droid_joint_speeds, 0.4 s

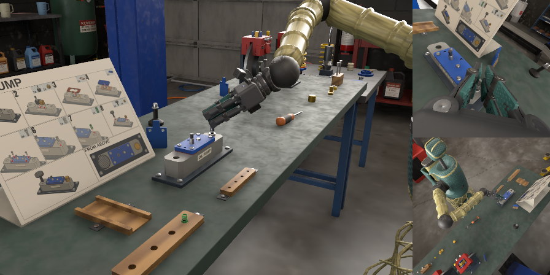R joints 111 29 68 126 35 59 95, 709 103 111, 75 39 -53, 46 -89 -1, 11. Torso joints 469. Camera 326 1094 453, 35 -87 -36, -93 -38 0

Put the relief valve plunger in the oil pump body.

[-0.02, -0.01, -0.01, 0.00, -0.03, 0.02, 0.02, 1.00, 0.000]
